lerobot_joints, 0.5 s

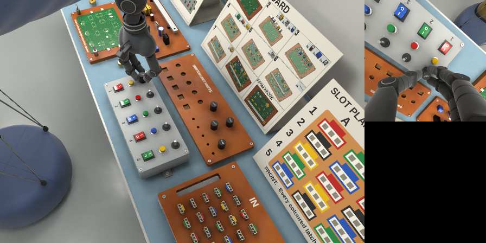R joints -36 125 31 120 -67 19 28, 629 -441 79, 0 1 -100, -44 90 0, 9, tips 0 -18 177, 15 14 177, -15 15 178. Torso joints 565. Base. Camera 393 -1055 779, 30 48 -83, 85 -52 1
{"j1.pos": -35.7, "j2.pos": 125.4, "j3.pos": 31.3, "j4.pos": 119.8, "j5.pos": -66.7, "j6.pos": 19.1, "j7.pos": 27.6, "grip.pos": 6, "thumb_x.pos": 0.0, "thumb_y.pos": -17.5, "thumb_z.pos": 176.5, "index_x.pos": 15.2, "index_y.pos": 13.6, "index_z.pos": 177.2, "middle_x.pos": -15.2, "middle_y.pos": 14.7, "middle_z.pos": 177.8, "t1.pos": 565.5, "forward.pos": 0.0, "left.pos": 0.0, "turn_left.pos": 0.0}

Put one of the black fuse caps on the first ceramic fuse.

{"j1.pos": -38.0, "j2.pos": 123.8, "j3.pos": 35.2, "j4.pos": 119.7, "j5.pos": -69.8, "j6.pos": 18.3, "j7.pos": 82.3, "grip.pos": 0, "thumb_x.pos": 0.0, "thumb_y.pos": -9.0, "thumb_z.pos": 173.4, "index_x.pos": 15.2, "index_y.pos": 10.3, "index_z.pos": 175.6, "middle_x.pos": -15.2, "middle_y.pos": 10.5, "middle_z.pos": 176.5, "t1.pos": 565.5, "forward.pos": 0.0, "left.pos": 0.0, "turn_left.pos": 0.0}
